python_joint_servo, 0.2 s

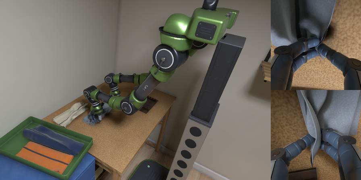R joints -19 28 51 9 -110 17, 554 -47 33, 14 1 -99, 99 4 14, 0, tips 0 -10 143, 12 1 145, -12 2 144. L joints -4 19 64 4 -113 8, 540 183 25, 16 1 -99, -99 -4 -16, 0, tips 0 12 143, 12 -3 145, -12 -3 145. Torso joints 738. Base. Camera -143 932 939, 39 -76 -52, -84 -52 13
right.servo_j([-0.330, 0.492, 0.889, 0.161, -1.914, 0.301])
right.gripper.move(0.000)
right.move_thumb(0.000, -0.010, 0.143)
right.move_index(0.012, 0.001, 0.145)
right.move_middle(-0.012, 0.002, 0.144)
left.servo_j([-0.077, 0.335, 1.109, 0.063, -1.979, 0.131])
left.gripper.move(0.000)
left.move_thumb(0.000, 0.012, 0.143)
left.move_index(0.012, -0.003, 0.145)
left.move_middle(-0.012, -0.003, 0.145)
torso.move(0.738)
base.move(0.000, 0.000, 0.000)

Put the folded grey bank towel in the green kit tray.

right.move_thumb(0.000, 0.007, 0.134)
right.move_index(0.012, -0.013, 0.137)
right.move_middle(-0.012, -0.011, 0.138)
left.servo_j([-0.075, 0.344, 1.108, 0.063, -1.986, 0.129])
left.gripper.move(0.053)
left.move_thumb(0.000, 0.039, 0.146)
left.move_index(0.012, -0.035, 0.147)
left.move_middle(-0.012, -0.032, 0.147)
